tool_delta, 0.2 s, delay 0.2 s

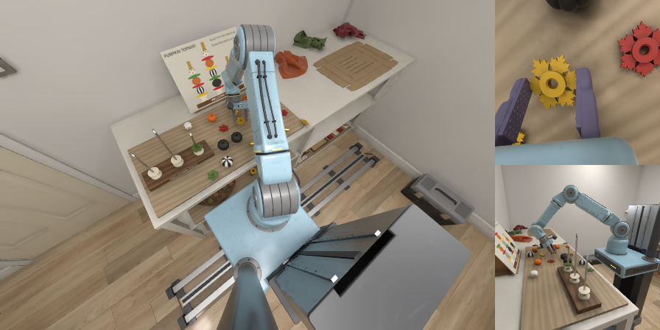R -60 647 599, 6 84 -54, -99 0 -11, 47. Camera 703, 0 89 46, 100 0 0

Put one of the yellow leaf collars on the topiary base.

R547574477501500499492
